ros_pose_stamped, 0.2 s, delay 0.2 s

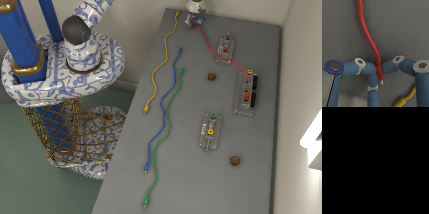R 598 271 10, 0 -1 -100, -94 34 0, 4, tips 0 -6 131, 13 10 132, -8 0 131. Base. Camera 250 -1044 1174, 8 57 -82, 99 -13 0
pose: {position: {x: 0.5981, y: 0.2710, z: 0.0101}, orientation: {x: 0.575, y: -0.818, z: 0.003, w: 0.003}}
gripper: {position: 0.0043}
thumb: {thumb_x: 0.0000, thumb_y: -0.0062, thumb_z: 0.1312}
index: {index_x: 0.0129, index_y: 0.0104, index_z: 0.1316}
middle: {middle_x: -0.0078, middle_y: -0.0005, middle_z: 0.1308}
base: {forward: 0.0000, left: 0.0000, turn_left: 0.000}

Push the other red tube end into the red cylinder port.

pose: {position: {x: 0.5985, y: 0.2704, z: 0.0017}, orientation: {x: 0.575, y: -0.818, z: 0.002, w: 0.002}}
gripper: {position: 0.0238}
thumb: {thumb_x: -0.0020, thumb_y: 0.0170, thumb_z: 0.1081}
index: {index_x: -0.0136, index_y: -0.0170, index_z: 0.0965}
middle: {middle_x: 0.0193, middle_y: -0.0107, middle_z: 0.0967}
base: {forward: 0.0001, left: -0.0001, turn_left: 0.000}
